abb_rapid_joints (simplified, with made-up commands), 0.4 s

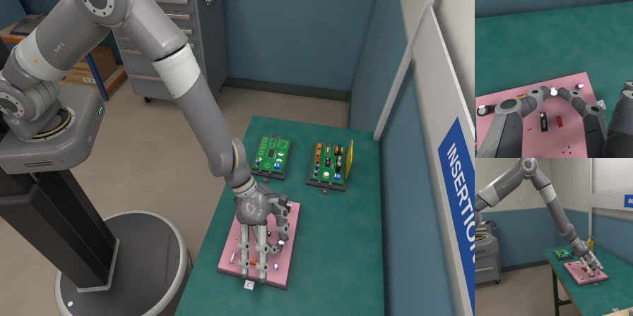R joints 14 48 -8 110 44 -15 72, 650 -277 57, 43 -38 -82, -61 -79 5, 14, tips 0 -20 176, 30 125 157, 0 17 179, -30 124 157. Torso joints 814. Camera 539 -675 811, 2 69 -73, 100 -8 -4
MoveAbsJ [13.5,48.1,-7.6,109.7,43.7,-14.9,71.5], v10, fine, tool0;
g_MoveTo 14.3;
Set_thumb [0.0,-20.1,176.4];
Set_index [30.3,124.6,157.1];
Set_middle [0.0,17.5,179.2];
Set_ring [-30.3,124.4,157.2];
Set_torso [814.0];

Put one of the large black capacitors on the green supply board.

MoveAbsJ [13.3,47.9,-7.8,109.8,43.8,-14.7,71.4], v10, fine, tool0;
g_MoveTo 0.0;
Set_thumb [0.0,-9.9,171.9];
Set_index [30.3,115.2,165.5];
Set_middle [0.0,2.0,172.5];
Set_ring [-30.3,114.0,165.5];
